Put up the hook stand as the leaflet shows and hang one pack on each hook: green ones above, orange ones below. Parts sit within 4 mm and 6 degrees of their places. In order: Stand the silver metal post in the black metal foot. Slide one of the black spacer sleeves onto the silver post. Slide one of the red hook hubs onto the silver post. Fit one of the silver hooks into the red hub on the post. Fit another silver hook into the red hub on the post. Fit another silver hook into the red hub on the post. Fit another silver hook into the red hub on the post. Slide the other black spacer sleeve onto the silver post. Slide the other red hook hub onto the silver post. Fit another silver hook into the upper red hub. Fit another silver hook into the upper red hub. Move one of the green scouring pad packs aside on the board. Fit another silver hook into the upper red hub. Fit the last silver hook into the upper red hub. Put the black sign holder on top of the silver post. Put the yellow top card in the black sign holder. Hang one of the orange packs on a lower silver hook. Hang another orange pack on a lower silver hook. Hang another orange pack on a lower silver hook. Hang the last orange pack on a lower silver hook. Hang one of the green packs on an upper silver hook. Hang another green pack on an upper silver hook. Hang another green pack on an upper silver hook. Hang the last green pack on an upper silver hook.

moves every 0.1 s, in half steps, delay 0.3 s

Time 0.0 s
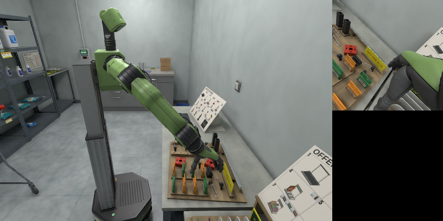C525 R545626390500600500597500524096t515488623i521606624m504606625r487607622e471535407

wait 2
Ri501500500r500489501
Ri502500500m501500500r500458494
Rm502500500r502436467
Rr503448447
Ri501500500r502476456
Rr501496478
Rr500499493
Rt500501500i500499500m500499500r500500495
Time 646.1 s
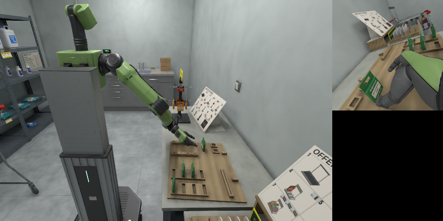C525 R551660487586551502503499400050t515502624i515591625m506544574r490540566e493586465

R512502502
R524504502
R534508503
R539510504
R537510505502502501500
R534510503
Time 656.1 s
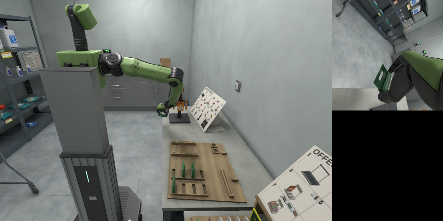C525 R496646566508590542415484551033t515514624i515579625m506545563r490543555e515551488

R477468496487500531500
R486478498492500519500
hold
hold
hold
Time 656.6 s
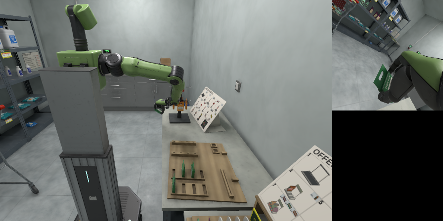C525 R488638566479592532424464554033t515514624i515579625m506545563r490543555e516549491

R494490498496500507500
R488480495493500518500
R484470494487498525500
R481464492483496530500
R482458490481494531500
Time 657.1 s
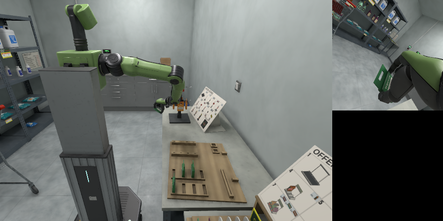C525 R487636565475592531426461555033t515514624i515579625m506545563r490543555e516549491

R483458489481494531500
R485456490480494530500
R487454487477494528500
R490454484477492528500
R491454482475490526500
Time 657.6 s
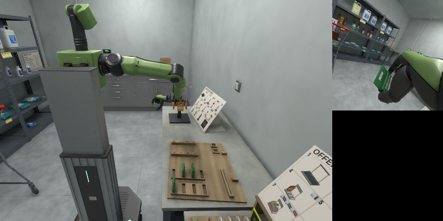C525 R482626562449585515436451559033t515514624i515579625m506545563r490543555e516546494

R494454482475490526500
R497452482474490525500
R498450480474488522500
R500450479474486522500
R502450478472486521500
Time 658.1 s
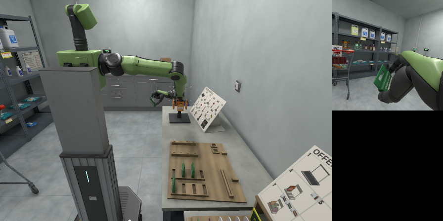C525 R479614557430571492443451566033t515514624i515579625m506545563r490543555e516544497

R504450480470486520500
R507450480472486518500
R511450478472484518500
R512450476472484515500
R514450478470482514500
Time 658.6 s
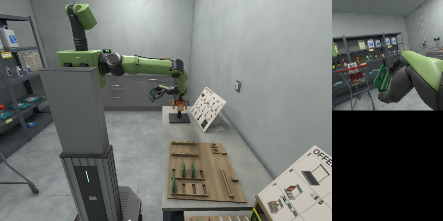C525 R479600551420551467444458571033t515514624i515579625m506545563r490543555e516541500

R514450478468482513500
R514452478470482511500
R516452477471480510500
R521450481472480508500
R531446503477488499500
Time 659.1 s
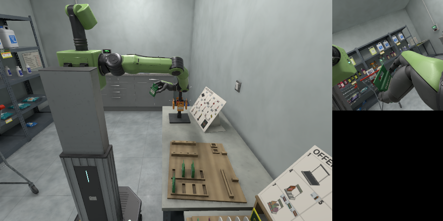C525 R483586544422527444437470572033t515514624i515579625m506545563r490543555e516538502

R542440528485498487500
R548436548495508478500
R551432558503516474500
R552424557506520474500
R551418548508522475500
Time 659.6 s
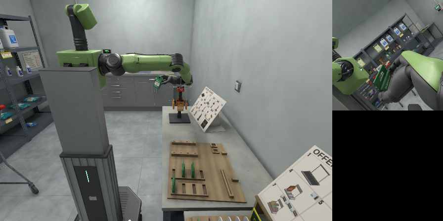C525 R492571545428517432430486570033t515514624i515579625m506545563r490543555e516533506

R550414540508524478500
R548410533510524479500
R546406523511526483500
R545402514512526486500
R542400506510526488500
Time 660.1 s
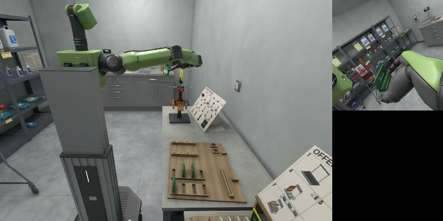C525 R506550559423539450444496583033t515514624i515579625m506545563r490543555e514523509

R536402501512526489500
R527422496511520493500
R517446496507514495500
R507474498
R503492500500502500500
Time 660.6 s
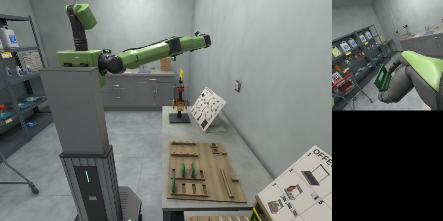C525 R518524562419553474465492593033t515514624i515579625m506545563r490543555e512512508

R500500500
hold
hold
hold
B502500499
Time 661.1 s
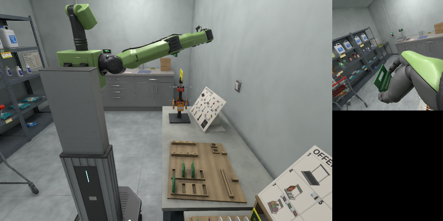C525 R520519562419555479469491595033t515514624i515579625m506545563r490543555e512509507

B509500495
B518500490
R499502507500500500500 B528500484
B536499479
R502502507 B545499474
B552499472
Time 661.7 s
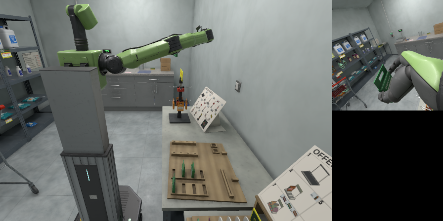C525 R521519563419555480471491595033t515514624i515579625m506545563r490543555e512509509

B558498468
B562498464
B566498464
B569498463
B570497461
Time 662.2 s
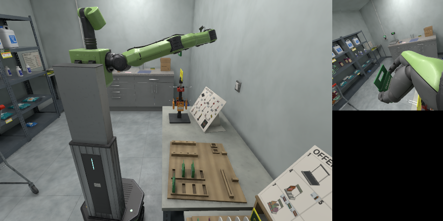C525 R530519575417555489480491598033t515514624i515579625m506545563r490543555e516510522

R500500500 B569497461
B566498464
B563498467
B559498467
B553498470
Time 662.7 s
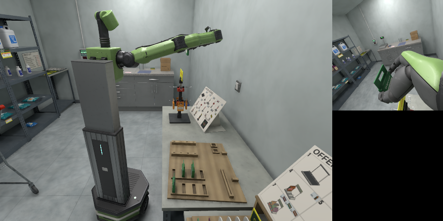C525 R546519591416555501495491599033t515514624i515579625m506545563r490543555e524510539

B546499475
B538499480
R497498497 B530499484
B521499489
R495498496 B511500495
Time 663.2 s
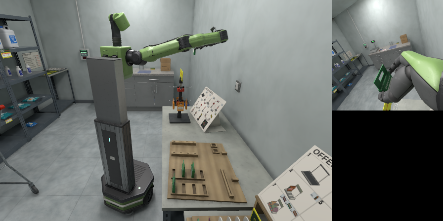C525 R560519602417555510506491599033t515514624i515579625m506545563r490543555e532510554

hold
hold
hold
hold
hold
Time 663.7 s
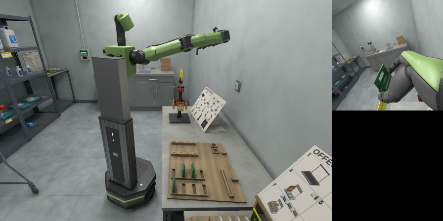C525 R565520606417555513510491599033t515514624i515579625m506545563r490543555e536510558

hold
hold
hold
R498500499
R500510500e500510500
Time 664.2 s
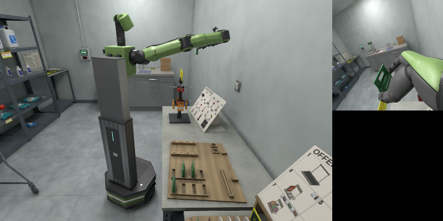C525 R565519605417555513510491599033t515514624i515579625m506545563r490543555e536510558

R499526502e500526500
R499540502e500540500
R500544500e500544500
R498538499e500540500
R497526500e502526501
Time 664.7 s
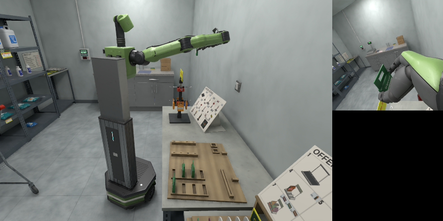C525 R565522605417555513510491599033t515514624i515579625m506545563r490543555e536512558

hold
hold
hold
R500500500
hold
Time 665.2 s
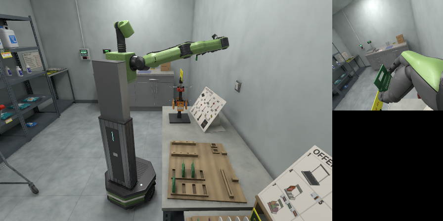C525 R565530605417555513510491599033t515514624i515579625m506545563r490543555e535521558

R502508504
R505530512498500499500
R510556519
R513578524497500497500
R515594526495502496500
